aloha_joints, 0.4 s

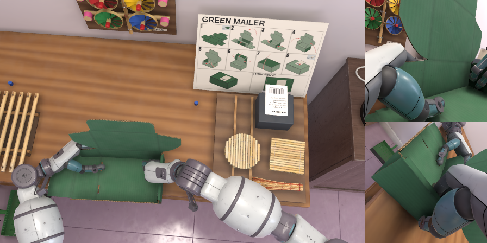R joints 79 29 -68 101 57 -58 -33, 720 68 857, 40 -6 -91, 2 100 -5, 10, tips 22 47 152, 31 79 156, 6 76 151. L joints 45 17 16 72 90 -82 -36, 753 286 836, 0 -85 -53, -82 31 -48, 38, tips 40 -34 151, 30 -91 154, 6 -93 154. Torso joints 468. Base. Camera 462 -13 2100, 32 1 -95, 2 -100 0
[0.792, 0.293, 0.286, 1.264, 1.571, -1.428, -0.634, 0.32, 0.040, -0.034, 0.151, 0.030, -0.091, 0.154, 0.006, -0.093, 0.154, 1.380, 0.508, -1.191, 1.755, 0.998, -1.004, -0.579, 0.08, 0.022, 0.047, 0.152, 0.031, 0.079, 0.156, 0.006, 0.076, 0.151, 0.468, 0.000, 0.000, 0.000]

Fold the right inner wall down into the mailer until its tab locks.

[0.789, 0.282, 0.289, 1.243, 1.572, -1.422, -0.681, 0.45, 0.021, -0.019, 0.153, 0.030, -0.091, 0.155, 0.006, -0.092, 0.154, 1.359, 0.532, -1.176, 1.754, 1.044, -0.921, -0.602, 0.00, 0.025, 0.073, 0.142, 0.029, 0.054, 0.147, 0.006, 0.073, 0.151, 0.467, 0.000, 0.000, 0.000]
